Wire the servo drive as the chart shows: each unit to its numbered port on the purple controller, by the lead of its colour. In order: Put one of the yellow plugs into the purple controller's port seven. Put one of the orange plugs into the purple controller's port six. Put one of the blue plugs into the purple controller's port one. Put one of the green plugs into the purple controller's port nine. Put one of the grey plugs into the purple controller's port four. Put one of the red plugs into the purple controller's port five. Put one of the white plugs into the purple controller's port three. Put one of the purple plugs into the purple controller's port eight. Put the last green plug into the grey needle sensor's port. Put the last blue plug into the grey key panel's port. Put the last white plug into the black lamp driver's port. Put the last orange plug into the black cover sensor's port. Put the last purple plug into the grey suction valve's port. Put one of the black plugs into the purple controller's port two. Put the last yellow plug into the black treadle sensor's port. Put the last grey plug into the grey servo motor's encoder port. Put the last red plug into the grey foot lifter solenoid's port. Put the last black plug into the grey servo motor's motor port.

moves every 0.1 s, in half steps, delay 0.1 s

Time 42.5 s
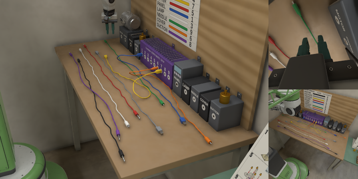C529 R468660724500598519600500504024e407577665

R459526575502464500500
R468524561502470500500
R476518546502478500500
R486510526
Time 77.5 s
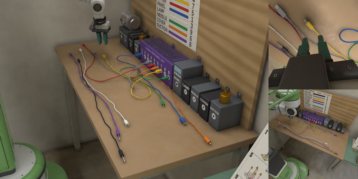C529 R459657670504598518598500479024e381566655

R421510573502466500500e463496472
R421514573500466500500e471500475
R418518574500464500500e478508479
R421524571500464500500e483516482
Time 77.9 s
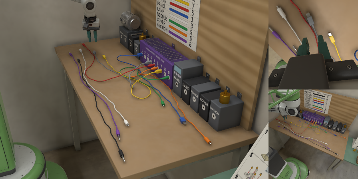C529 R442658685500598519600500504024e373565648

R424528567500466500500e490520488
R427530564502468500500
R440526550502474500500
R458518534500482500500
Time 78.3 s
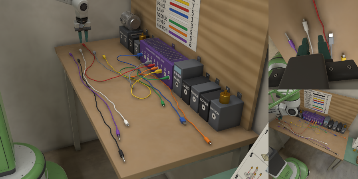C529 R426664700495598518596500529024e370569645

R480510518500490500500
hold
hold
hold
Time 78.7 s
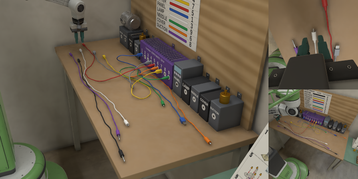C529 R421667705493598517593500537024e370572645

hold
R504520493500506502500
R505542487500510502500
R505552487500510500500e508526500
R504548491
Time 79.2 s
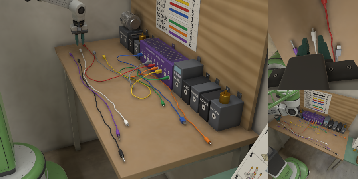C529 R421671704493598518594501534024e371575645

R503542495
R501536496500502500500
R498520500
hold
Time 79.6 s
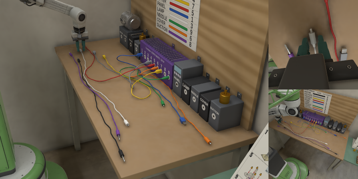C529 R422680702494598518595500531024e373580644

hold
hold
R500500500500500500476
hold
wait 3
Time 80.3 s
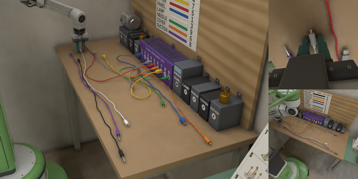C529 R422681702494598518595500531020e373581644

hold
hold
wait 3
R504474499
R515450497500504500500
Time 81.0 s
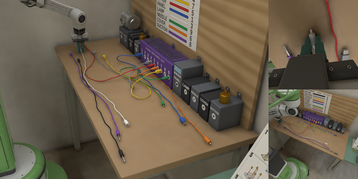C529 R422681702494598518595500531012e373581644

R543440489500516500500e501460515
R574444479500528500500e515460526
R592446473500536500500e526462532
R595450469500538500500
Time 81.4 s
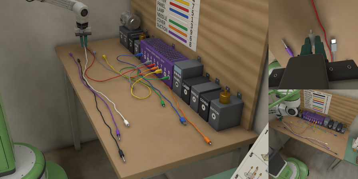C529 R430670700496598519598500521012e373573647

R594454461500538500500
R594460455500538500500
R591464450500538500500
R588470445498538500500e541484529
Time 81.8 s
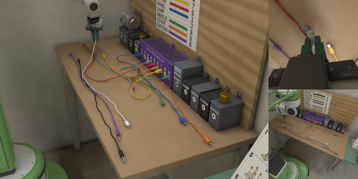C529 R450661692501598520600500493012e380568653

R585474439498538500500e543482530
R580480432500538500500e547488529
R577486427500538500500e547496527
R577490420500538500500e552504526
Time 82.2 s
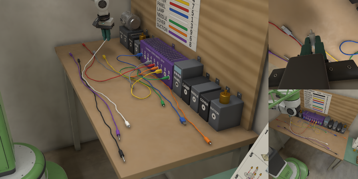C529 R468655680506598518594500466012e389565660

R574494416500538500500e558508525
R569498411498536500500e562508524
R563504407498536500500e567510523
R561508407500536500500
